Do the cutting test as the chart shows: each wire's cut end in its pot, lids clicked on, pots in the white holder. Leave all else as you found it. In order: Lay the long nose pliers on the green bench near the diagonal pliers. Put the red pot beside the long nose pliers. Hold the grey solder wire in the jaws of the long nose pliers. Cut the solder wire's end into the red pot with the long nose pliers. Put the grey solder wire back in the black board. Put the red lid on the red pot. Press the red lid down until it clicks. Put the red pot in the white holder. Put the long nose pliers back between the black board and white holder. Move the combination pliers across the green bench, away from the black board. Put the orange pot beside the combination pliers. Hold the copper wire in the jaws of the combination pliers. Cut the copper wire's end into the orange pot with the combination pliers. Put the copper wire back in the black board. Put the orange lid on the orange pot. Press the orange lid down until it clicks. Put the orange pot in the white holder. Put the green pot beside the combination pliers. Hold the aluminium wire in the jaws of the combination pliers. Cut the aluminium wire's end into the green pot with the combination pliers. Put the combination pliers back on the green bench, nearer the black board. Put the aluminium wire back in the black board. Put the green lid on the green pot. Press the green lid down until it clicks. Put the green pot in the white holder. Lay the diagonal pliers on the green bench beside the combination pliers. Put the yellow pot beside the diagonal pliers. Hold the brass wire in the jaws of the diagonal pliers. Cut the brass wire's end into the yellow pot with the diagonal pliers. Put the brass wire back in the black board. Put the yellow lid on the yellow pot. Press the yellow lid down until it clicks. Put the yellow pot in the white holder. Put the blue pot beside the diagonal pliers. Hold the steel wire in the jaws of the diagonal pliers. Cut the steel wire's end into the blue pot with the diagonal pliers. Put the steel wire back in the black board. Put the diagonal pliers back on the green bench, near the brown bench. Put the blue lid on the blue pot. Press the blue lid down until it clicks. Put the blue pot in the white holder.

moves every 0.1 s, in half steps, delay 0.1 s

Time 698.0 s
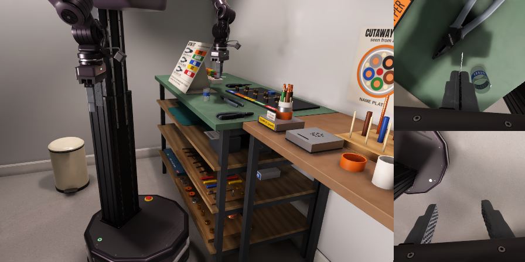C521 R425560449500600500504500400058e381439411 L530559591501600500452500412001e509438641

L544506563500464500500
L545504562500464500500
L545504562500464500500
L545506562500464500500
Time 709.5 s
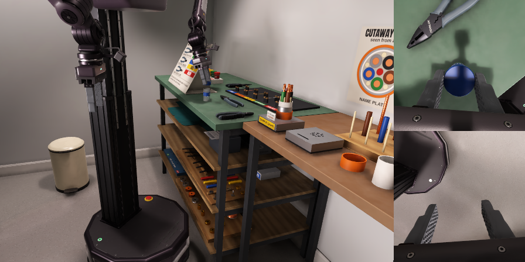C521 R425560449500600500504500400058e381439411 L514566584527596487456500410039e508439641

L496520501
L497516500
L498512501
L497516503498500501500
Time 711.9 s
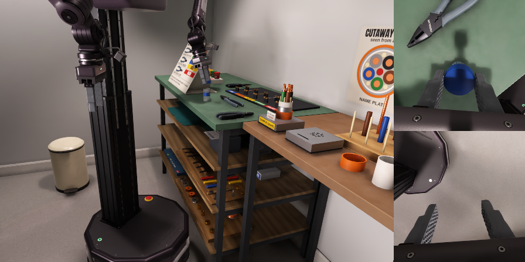C521 R425560449500600500504500400058e381439411 L513565585525596487456499410039e508437641

L502494499515500527500
L503492500514500528500
L504492502515500529500
L503492503515500527500
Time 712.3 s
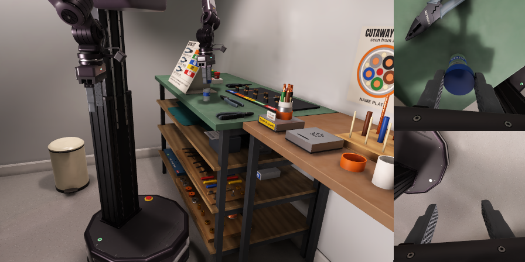C521 R425560449500600500504500400058e381439411 L514564584505600497456499410039e508439641

L500494503509500516500
hold
hold
hold
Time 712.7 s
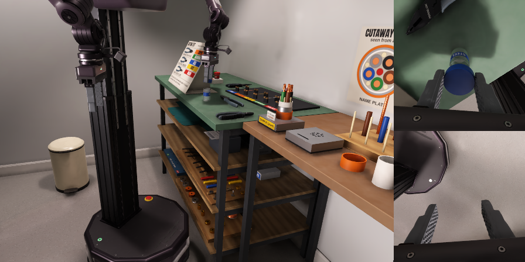C521 R425560449500600500504500400058e381439411 L515563584495600502457500410039e509446641

L494514502505500493500
L493530504508500491500
L494532502505500493500
L496526501
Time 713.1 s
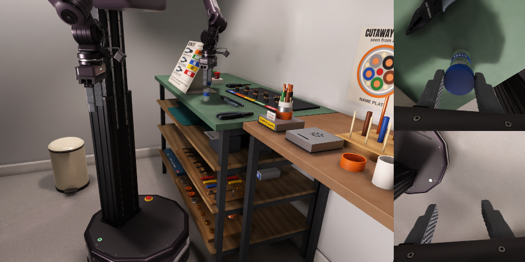C521 R425560449500600500504500400058e381439411 L514567584499600506457505410039e508450640

L498520501
L498514501
L498510501
L497510500
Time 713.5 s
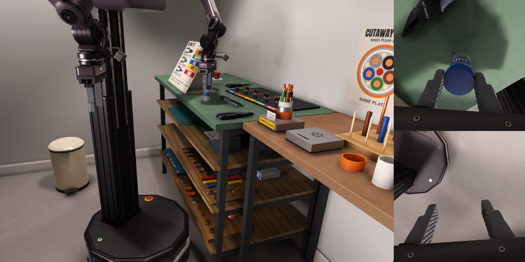C521 R425560449500600500504500400058e381439411 L514571584500600506457505410039e508454640

L497512500
L498510501
hold
hold
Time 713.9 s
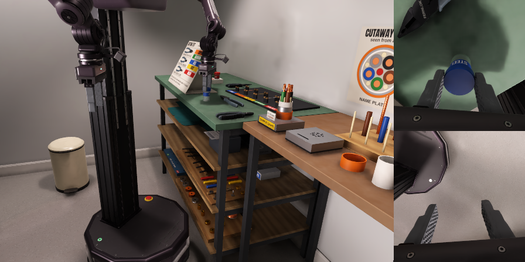C521 R425560449500600500504500400058e381439411 L514573584500600506457505410039e508456640

hold
L498502501500500500510
L498502501500500500509
hold
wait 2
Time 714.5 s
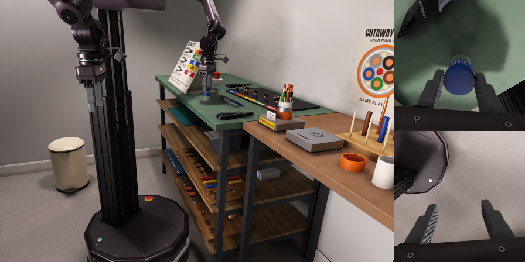C521 R425560449500600500504500400058e381439411 L514573584500600506457505410047e508456640

hold
L498494501
L498486501496500498500
L498480501493500498500
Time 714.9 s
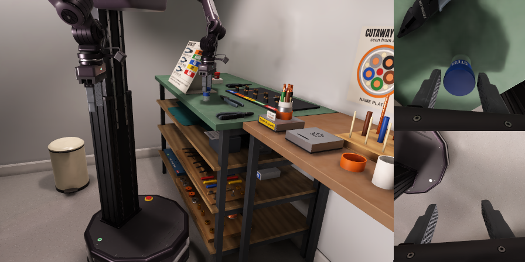C521 R425560449500600500504500400058e381439411 L514573585499600506457505410048e508456640

L496480501492500499500
L497484500
L498492501497500500500
hold
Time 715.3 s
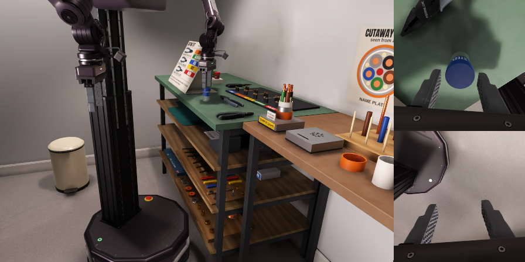C521 R425560449500600500504500400058e381439411 L514569585500600501457501410048e508449641

hold
hold
L497500500500500500464
hold
hold
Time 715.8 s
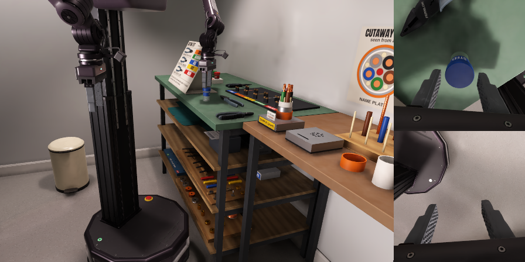C521 R425560449500600500504500400058e381439411 L514569585500600500457500410048e508448641

hold
hold
hold
hold
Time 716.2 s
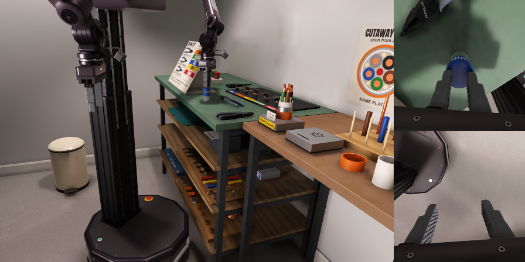C521 R425560449500600500504500400058e381439411 L514569585500600500457500410013e508448641

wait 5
L498502501
L498508501
L498512501
L498514501
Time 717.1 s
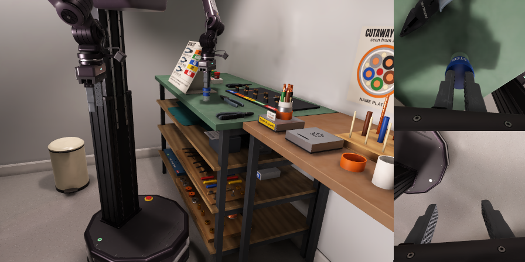C521 R425560449500600500504500400058e381439411 L514570585500600500457500410012e508449641

L498516501
L498520501
L498524501
L498528504
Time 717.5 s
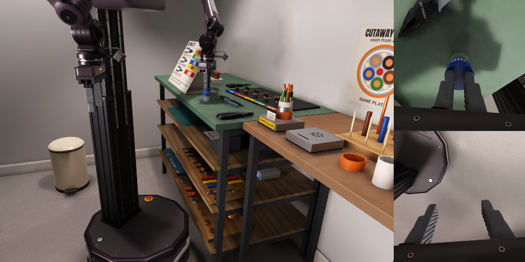C521 R424560449500600500504500400058e381439411 L514571584501600501457501410012e508450641

L498528504
hold
hold
L498510504
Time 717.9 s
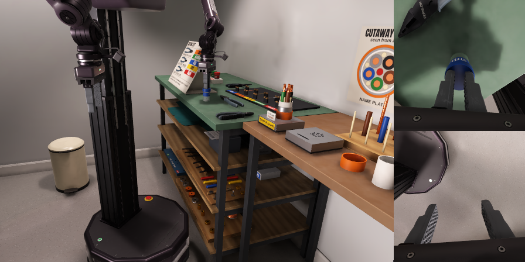C521 R424561449500600500504500400058e382439411 L514571584501600501456501410012e508451641

L498494504
L498490501
hold
L496496501
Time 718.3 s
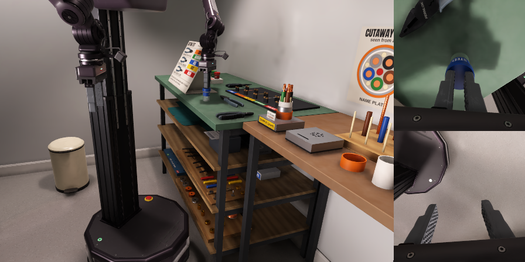C521 R425560449500600500504500400058e381439411 L514570584500600500457500410012e508449641

hold
L498498501500500500540
hold
hold
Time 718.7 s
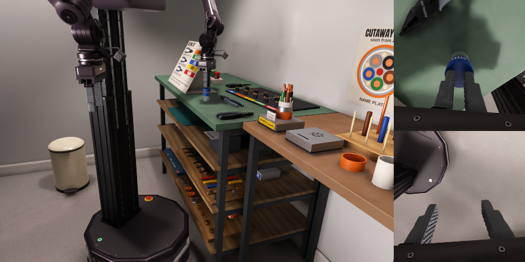C521 R425560449500600500504500400058e381439411 L513570585500600500457500410012e508449641

hold
L497500500
hold
hold
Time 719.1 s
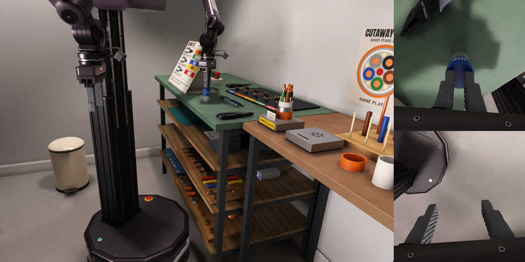C521 R425560449500600500504500400058e381439411 L514570585500600500457500410016e508449641

hold
hold
hold
hold
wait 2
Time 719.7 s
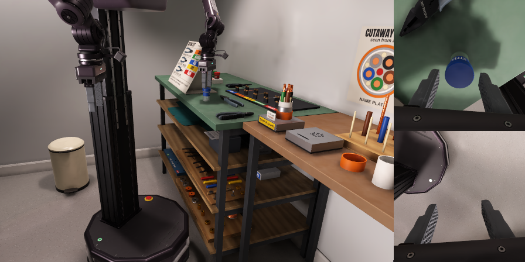C521 R425560449500600500504500400058e381439411 L514570584500600500457500410052e508449641

hold
L498500501
L498508501
L498516501
L498518501
L498516501
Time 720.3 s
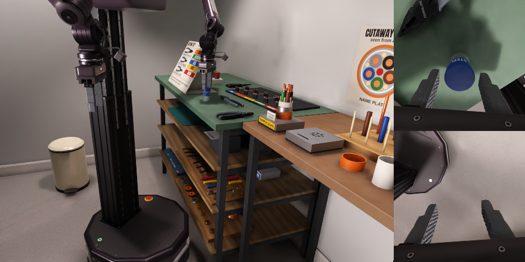C521 R425560449500600500504500400058e381439411 L514572585500600500457500410052e508450641

L498510501
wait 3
L497498500500500500460
L497498500500500500460
L500500500500500500460
